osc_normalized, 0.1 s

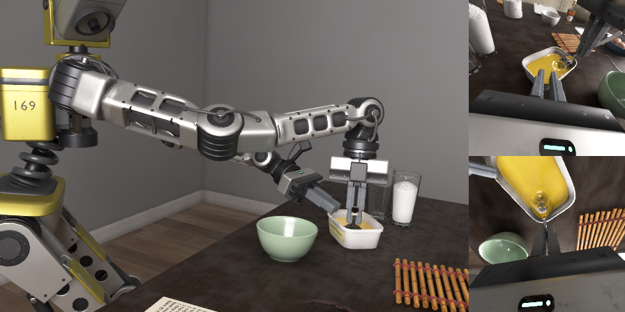R 582 -388 77, -5 -11 -99, 87 -49 1, 6. L 597 -263 60, 52 -77 -36, -83 -56 0, 12. Camera 117 -1179 372, 25 95 -20, 97 -25 4

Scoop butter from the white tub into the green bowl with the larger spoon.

[0.012, 0.019, -0.014, 0.013, -0.007, 0.000, 1.00, 0.000, 0.000, 0.000, 0.000, 0.000, 0.000, 0.78]
